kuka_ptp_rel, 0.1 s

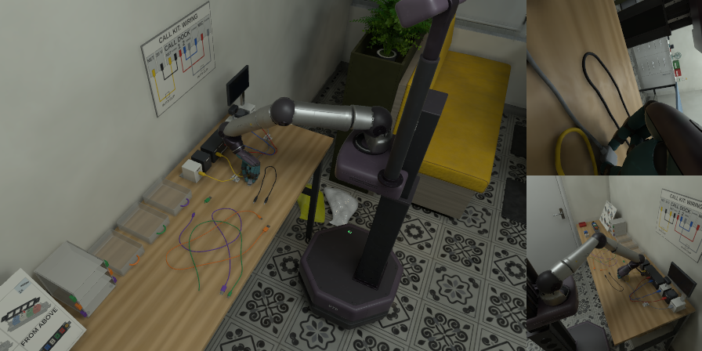R joints -30 81 -34 58 -129 -99 -35, 495 199 834, -16 47 -87, -96 -28 2, 6, tips 14 32 124, 15 62 125, 7 44 67, -9 40 59, -21 40 53. Torso joints 763. Base. Camera -123 1251 2112, 32 -62 -72, -88 -47 0

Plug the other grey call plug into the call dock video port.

PTP_REL {A1 -0.45, A2 -1.52, A3 -0.25, A4 2.36, A5 -0.10, A6 0.24, A7 -0.51}
GRIP(0.0)
SET_thumb({thumb_x 0.5, thumb_y 3.0, thumb_z -1.5})
SET_index({index_x 1.0, index_y -3.0, index_z -1.5})
SET_middle({middle_x 0.0, middle_y 0.1, middle_z -1.6})
SET_ring({ring_x 0.1, ring_y 1.0, ring_z -0.1})
